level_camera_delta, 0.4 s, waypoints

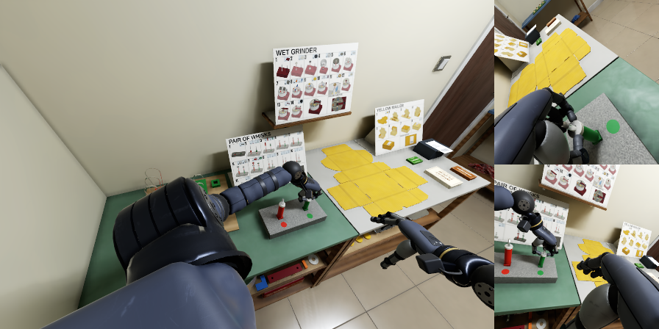R 361 491 240, -24 93 27, 19 -23 95, 96, tips 15 -12 123, 21 106 124, 4 106 125, -13 107 122, -28 104 102. L 268 667 510, 1 100 0, -96 0 -29, 10, tips 17 -29 106, 18 -64 107, 6 -44 66, -11 -42 58, -22 -41 53. Base. Head 61 42. Camera 770, 0 67 75, 100 0 0

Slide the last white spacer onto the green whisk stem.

R500500500t500500500 L500500500501500500502t500502500i500498500m500500501r500500500l500500500 B500500500
